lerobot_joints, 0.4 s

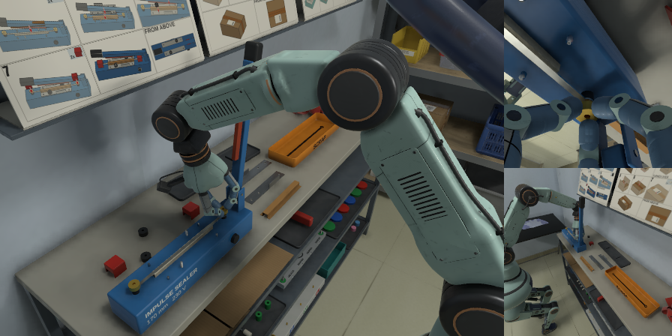R joints -7 23 84 -14 75 80, 477 2 932, -18 -24 -95, 39 -91 15, 11, tips 0 -14 145, 11 6 145, -11 7 144. Torso joints 165. Base. Camera 50 498 1489, 47 -68 -57, -82 -58 1
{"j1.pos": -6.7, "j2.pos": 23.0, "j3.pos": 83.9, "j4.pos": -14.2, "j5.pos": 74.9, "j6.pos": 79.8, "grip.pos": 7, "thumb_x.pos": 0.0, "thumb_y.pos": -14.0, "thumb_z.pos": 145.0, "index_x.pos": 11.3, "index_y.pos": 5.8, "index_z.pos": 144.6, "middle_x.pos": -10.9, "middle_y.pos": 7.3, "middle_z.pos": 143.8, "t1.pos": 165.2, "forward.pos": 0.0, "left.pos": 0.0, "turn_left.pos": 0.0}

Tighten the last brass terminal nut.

{"j1.pos": -1.2, "j2.pos": 26.8, "j3.pos": 77.3, "j4.pos": -2.7, "j5.pos": 82.0, "j6.pos": 112.5, "grip.pos": 0, "thumb_x.pos": 0.0, "thumb_y.pos": -2.0, "thumb_z.pos": 138.1, "index_x.pos": -6.2, "index_y.pos": -0.4, "index_z.pos": 133.9, "middle_x.pos": 0.1, "middle_y.pos": -3.7, "middle_z.pos": 136.8, "t1.pos": 165.2, "forward.pos": 0.0, "left.pos": 0.0, "turn_left.pos": 0.0}
